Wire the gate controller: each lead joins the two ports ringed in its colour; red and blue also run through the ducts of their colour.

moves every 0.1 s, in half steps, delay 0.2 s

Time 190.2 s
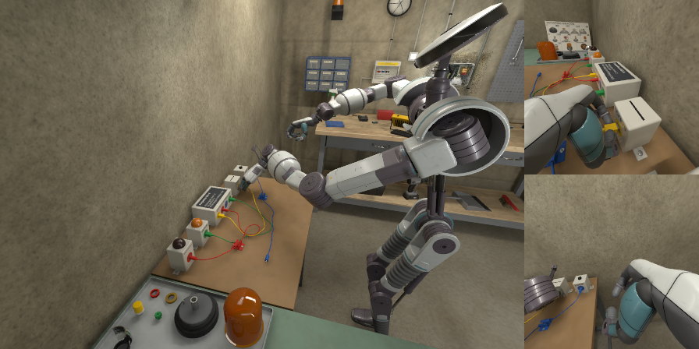C529 R544647619463576447418500558011t524536633i526581635m509554593e695577653 L468691557449584519533499594002t523458633i527428636m509445578e552642470

Li499500500
Lt501501500i500499500
Lt501501500
Lt501503500i500497500
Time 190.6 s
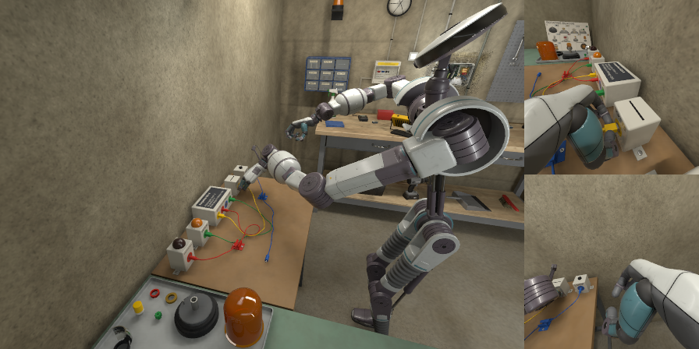C529 R544647619463576447418500558011t524536633i526581635m509554593e695577653 L468691557450584519533498594004t523460633i527426636m509445578e552642471

Lt500504500i499497500
Li500497499
Lt500501500i500497499m500501504
L502500499t501498500i500499499m500501507
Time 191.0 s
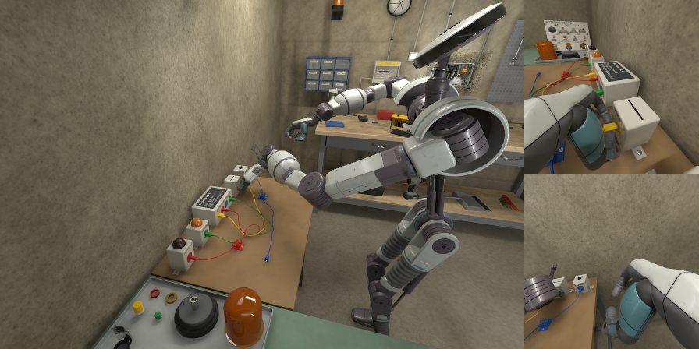C529 R544647619463576447418501558011t524536633i526581635m509554593e695577653 L468691558450584519533498594009t523463633i526423636m509445578e552642471

L511502495m500499509
L522506493m500500508
L526508492m500500507
L523506492m500501505
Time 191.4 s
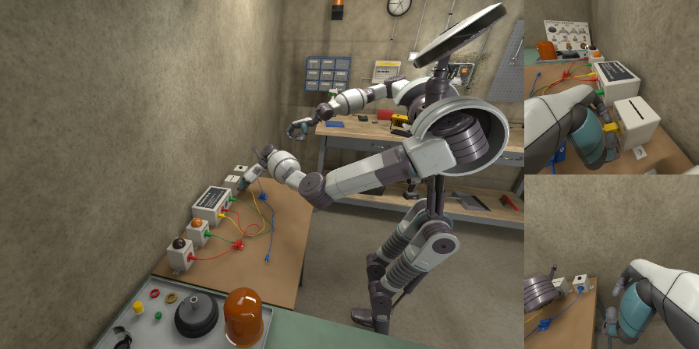C529 R543647619463576447418500558011t524536633i526581635m509554593e695577653 L469692557450584519533498594008t524462633i526422635m509445586e553643469

L514502496
L506502498
hold
Lt500499500i500501500
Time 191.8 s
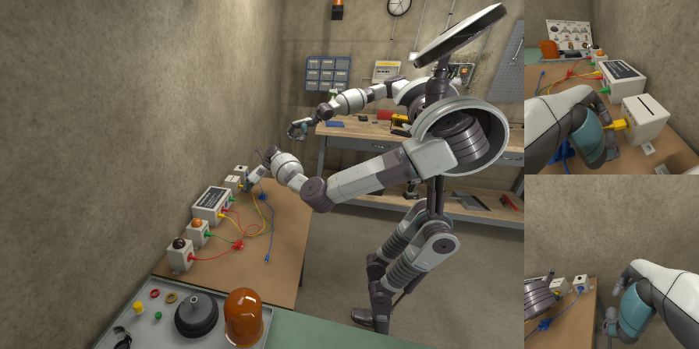C529 R544647619463576447418500558011t524536633i526581635m509554593e695577653 L473693556450584519533498594007t524461633i526422635m509446592e554645467

Lt500496500i501505500
hold
Li501505500
Lt500497500i500505500
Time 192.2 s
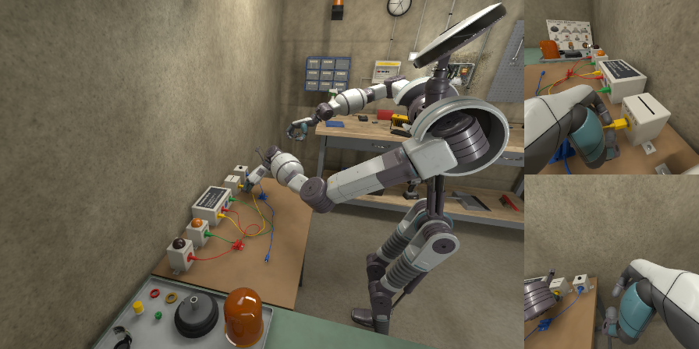C529 R544647619463576447418500558011t524536633i526581635m509554593e695577653 L473693556450584519533498594002t524459633i527425635m509446592e554645467

hold
Lt500497500i500505500
Lt500497500i500499500
Lt500497500i500499500
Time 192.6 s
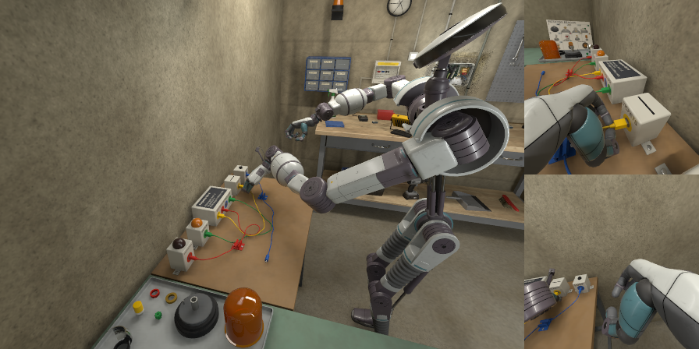C529 R544647619463576447418500558011t524536633i526581635m509554593e695577653 L473693556450584519533498594000t524455633i527431636m509446592e554645467

Lt500496500
Lt500496500
Lt500501500
Lt501494496i501508496m500500498
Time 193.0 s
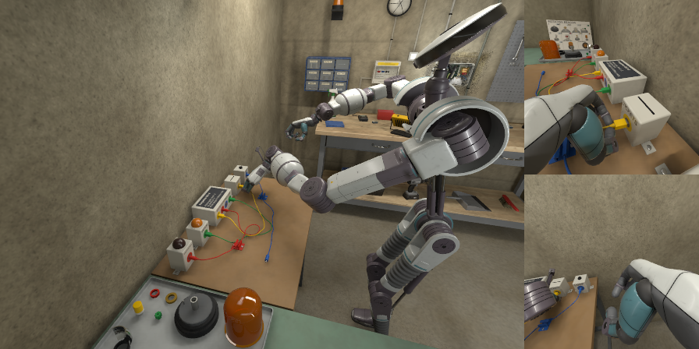C529 R544647619463576447418500558011t524536633i526581635m509554593e695577653 L473693556450584519533498594000t524452633i527429636m509446593e554645467

Lt502488493i503514493m500501496
Lt502485492i503515492
Li503514492m500500496
Lt502483491i502516490m500500496
Lm500500496
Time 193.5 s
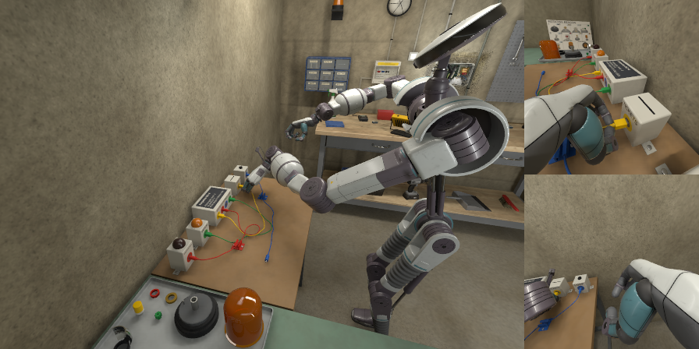C529 R543647619463576447418500558011t524536633i526581635m509554593e695577653 L473693556450584519533498594000t525451632i528431635m509447589e554645467

Lm500500496
Lt503481489i503519488m500500496
Lt504479487i504521486m500500496
Lt504477486i504523485
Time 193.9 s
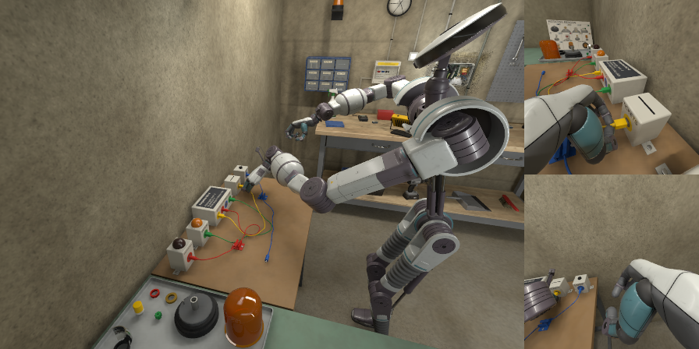C529 R544647619463576447418500558011t524536633i526581635m509554593e695577653 L474693556450584519533498594000t524450632i529431635m509446584e554645467

L493500504m500499498
L488500508m500498498
L483498511t507479487i505520486
L479498509
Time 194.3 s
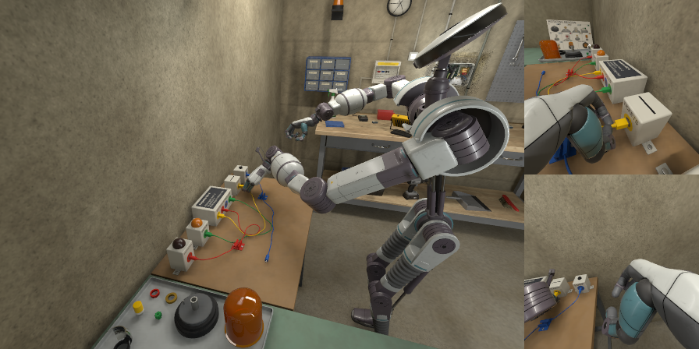C529 R544647619463576447418500558011t524536633i526581635m509554593e695577653 L473693556450584519533498594000t521446630i528435633m509446580e554645468

L479498509
hold
hold
L490496507
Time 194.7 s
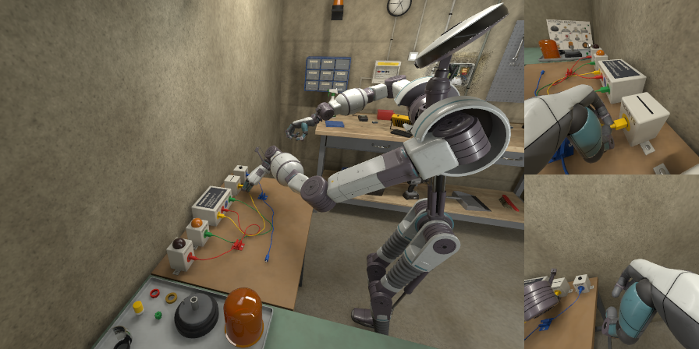C529 R544647618463576447418500558011t524536633i526581635m509554593e695577653 L473693556449584519533498594000t520445630i528435633m509444579e554645469

L498496504t508481488i504520487
L498498504t507488493i503513492m500501503
Lt505503500i500499499m500500507
Lt502514503i498489502m500501512
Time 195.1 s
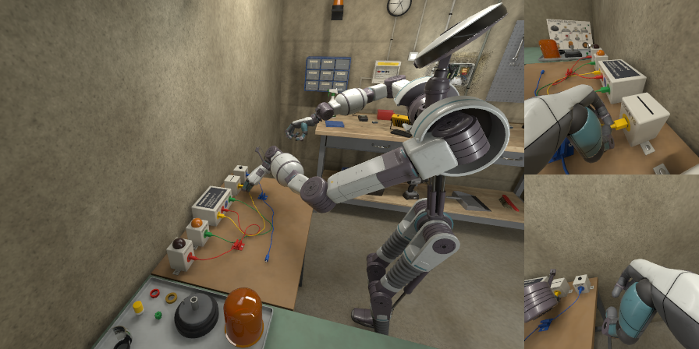C529 R543647619463576447418500558011t524536633i526581635m509554593e695577653 L473693556449584519533498594000t520445630i528435633m509445579e554645468

Lt503516503i498487502m500501510
Lt504514502i498488502m500500507
Lt502506501i499496501
Lt501501500
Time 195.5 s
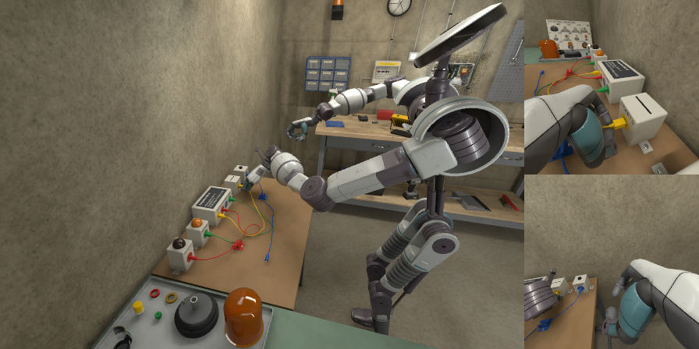C529 R544647619463576447418500558011t524536633i526581635m509554593e695577653 L472693557450584519533498594006t523461633i526422635m509446592e554645469

L502496499t500498500
L506484498i500501500
L514470496t500501500i500499500e490494488
L526454492t500503500i500497500e487494480
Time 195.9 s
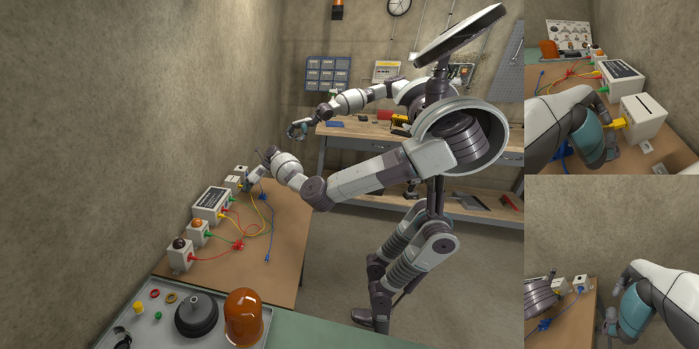C529 R544647619463576447418501558011t524536633i526581635m509554593e695577653 L473692557450584519533498594007t524461633i526422636m509445593e554645468

L537448490
L547442488
L551440486e485494474
L544448490e453446471
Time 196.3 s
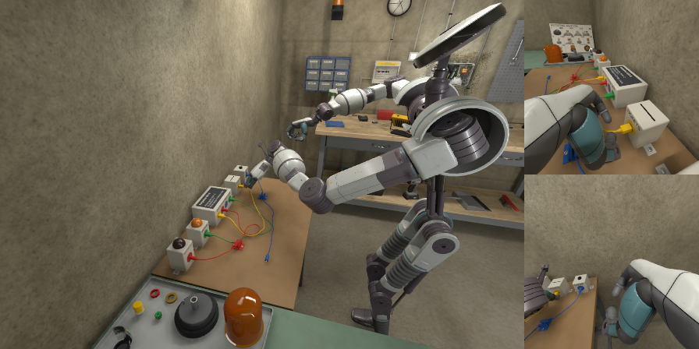C529 R544647619463576447418501558011t524536633i526581635m509554593e695577653 L480682555450584519533498594011t524464633i526419636m509445593e552645463

L532464494e430406474
L514480493e447420485
Le480464494
L502502499
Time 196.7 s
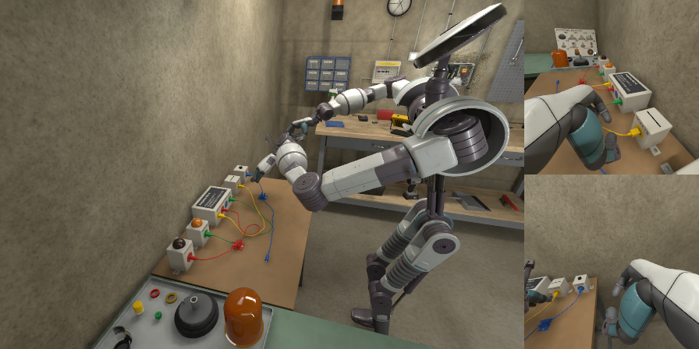C529 R544647619463576447418500558011t524536633i526581635m509554593e695577653 L487674553449584519533499594011t524464633i526419636m509445593e542632458

hold
hold
hold
R495502482502496499500 L499490491500506500500
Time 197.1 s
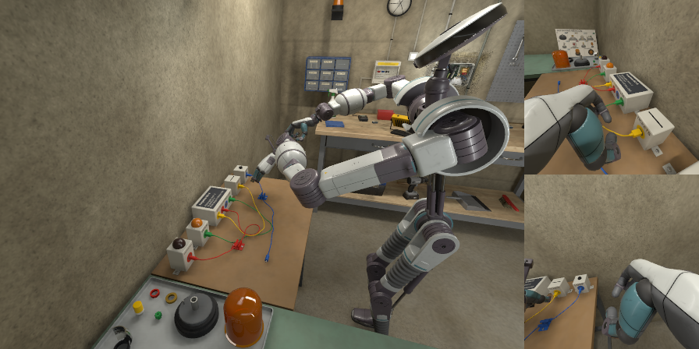C529 R544647619463576447418501558011t524536633i526581635m509554593e695577653 L487674553450584519533498594011t524464633i526419636m509445593e542631458

R490506459502494499500 L499480477501516502500
R482512428503492498500 L498470446501524504500
R478516407503494498500 L497466416502530503500e474482372
R473518393503494498500 L498464394501530502500e478476349
R473520389502494499500 L498466384501526502500e488474343
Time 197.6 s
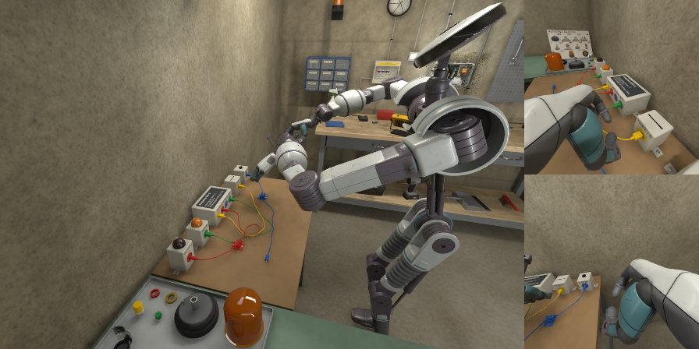C529 R541649609466578447416501554011t524536633i526581635m509554593e689581654 L487670547451583525544499590012t524464633i526419636m509445593e538629442

R474520390502496499500e427536502 L500470383501522502500e500474347
R475522392502496499500e423538500 L501476385501520502500e509472349
R473520393503496501500e420542495 L501476385501520502500e518468352
R475522392502496499500 L500478383503518501500e529466354
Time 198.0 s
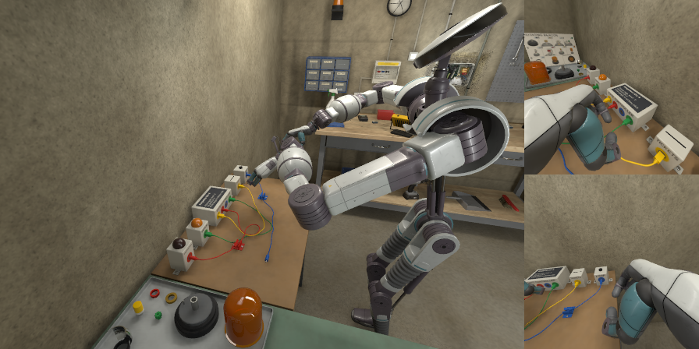C529 R536653587469579447414501551011t524536633i526581635m509554593e675588655 L487664524455582534560499580012t524464633i526419636m509445593e537624411

R474522390502496499500 L499478381502516499500e537462356
R474522390502496499500 L500480383502516499500e547458360
R474524390502496499500 L500480383501516502500e556456363
R475524392502496499500 L500480383501516502500e565452365
